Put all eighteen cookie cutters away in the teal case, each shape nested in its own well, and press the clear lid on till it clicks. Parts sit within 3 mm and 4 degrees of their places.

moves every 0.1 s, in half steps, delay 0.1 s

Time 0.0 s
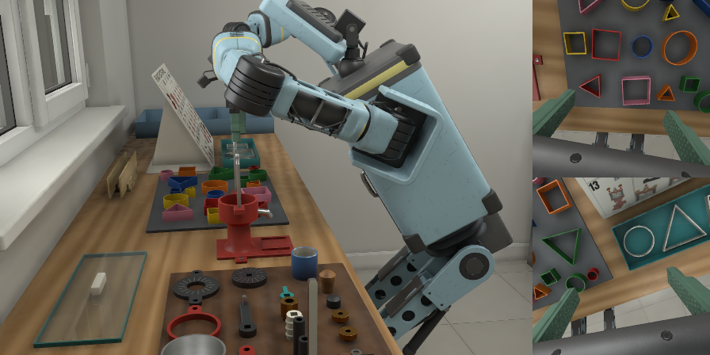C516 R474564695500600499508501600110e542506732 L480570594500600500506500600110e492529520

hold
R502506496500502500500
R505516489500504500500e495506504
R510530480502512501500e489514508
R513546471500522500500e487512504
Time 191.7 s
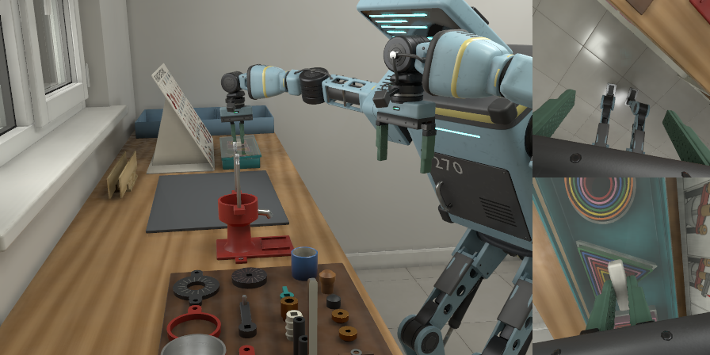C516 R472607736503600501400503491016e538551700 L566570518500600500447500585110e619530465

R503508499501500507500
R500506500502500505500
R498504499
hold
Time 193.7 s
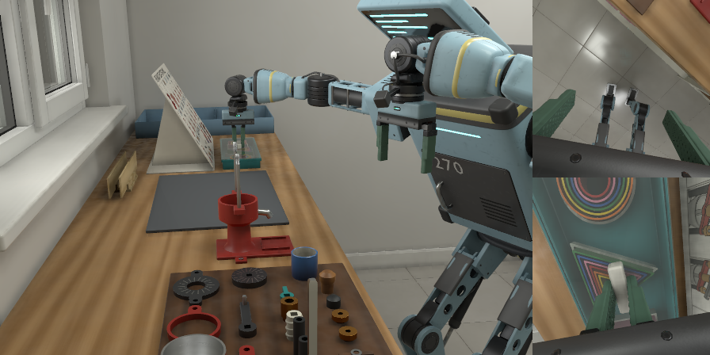C516 R471609735500600501400500491016e542556704 L566570517500600500447500585110e619530465

hold
hold
R500494500
R500492500
R498492499
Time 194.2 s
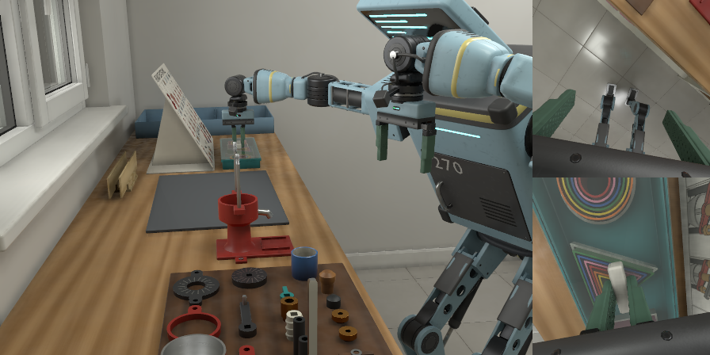C516 R472609736500600501400500491016e542556704 L566570518500600500447500585110e619530465

hold
hold
hold
R500498500
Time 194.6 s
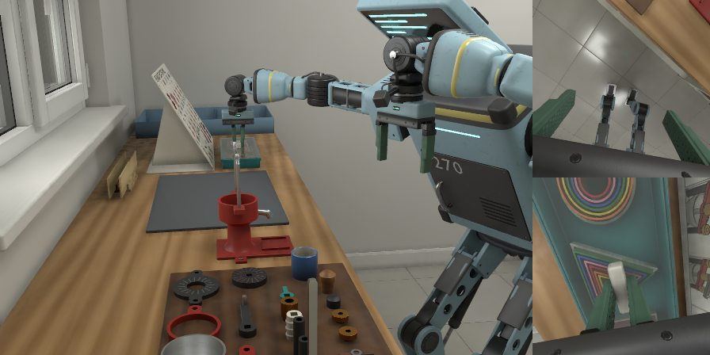C516 R471609736500600501400500491016e542555704 L566570518500600500447500585110e619530465

R500500500
R502500501
R500502500500500500524
hold
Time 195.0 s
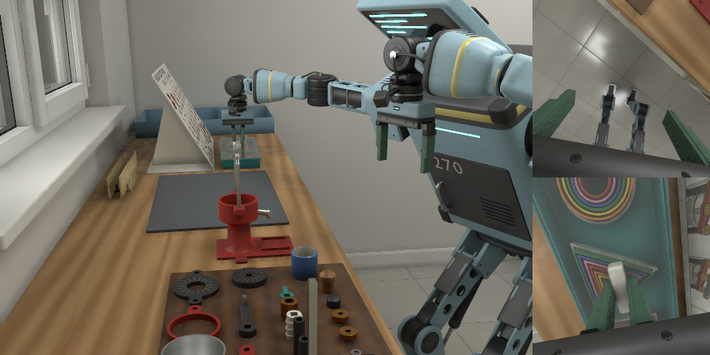C516 R471609736500600501400500491017e542555703 L566570518500600500447500585110e619530465

hold
R502502501
R502500501
R502490501
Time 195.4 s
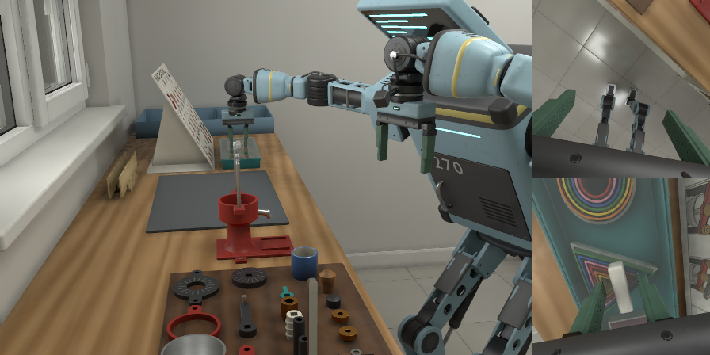C516 R471609736500600501400500491040e542555704 L566570518500600500447500585110e619530465

R501474498
R504450497
R507434495
R516440490
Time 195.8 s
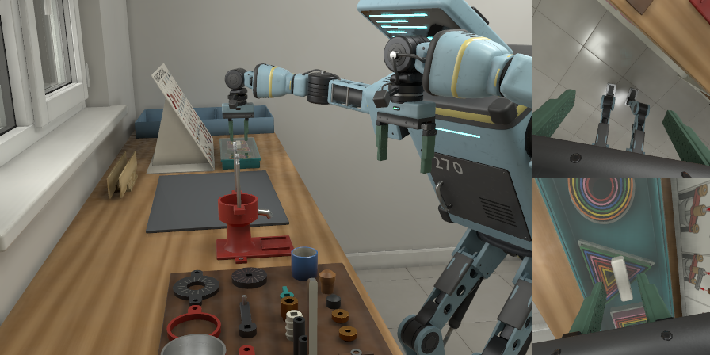C516 R472598735500600501400500491040e542553704 L566570518500600500447500585110e619530465

R522458484
R524468483
R525470481e506548505
R522476484e509528505
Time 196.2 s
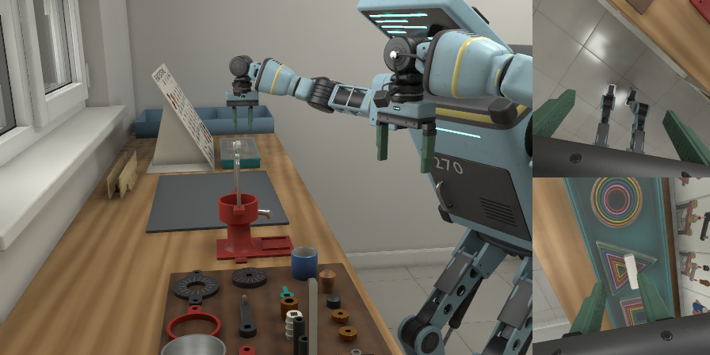C516 R477590731500600501400500491040e545563706 L566570518500600500447500585110e619530465

R517486489e515506510
R512490490500500500500e514498512
R509490491e512494511
R509492491e512492508 Le500500500
